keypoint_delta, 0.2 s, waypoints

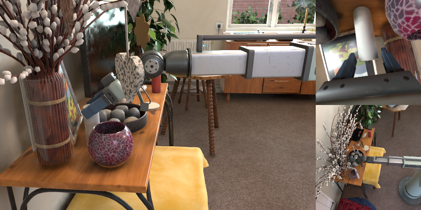R -197 264 718, -82 57 -4, 5 0 -100, 64. Camera 377, 0 34 94, 100 1 0

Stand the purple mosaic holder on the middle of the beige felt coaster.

R508495500
